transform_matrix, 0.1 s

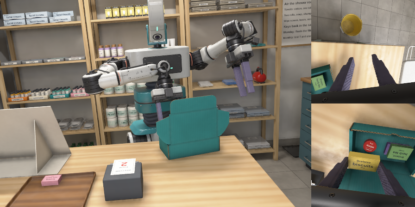R 447 -66 117, 37 -1 -93, 3 100 0, 73. L 607 189 265, 41 0 -91, 91 0 41, 46. Base. Camera 1543 -413 497, -94 24 -23, 26 96 -7
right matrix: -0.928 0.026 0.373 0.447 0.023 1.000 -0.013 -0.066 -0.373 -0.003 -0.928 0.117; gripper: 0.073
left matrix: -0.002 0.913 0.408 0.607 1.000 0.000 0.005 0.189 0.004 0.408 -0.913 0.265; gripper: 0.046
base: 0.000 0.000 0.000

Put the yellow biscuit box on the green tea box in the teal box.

right matrix: -0.914 0.026 0.406 0.448 0.023 1.000 -0.013 -0.016 -0.406 -0.002 -0.914 0.112; gripper: 0.063
left matrix: -0.002 0.913 0.408 0.607 1.000 0.001 0.004 0.189 0.003 0.408 -0.913 0.265
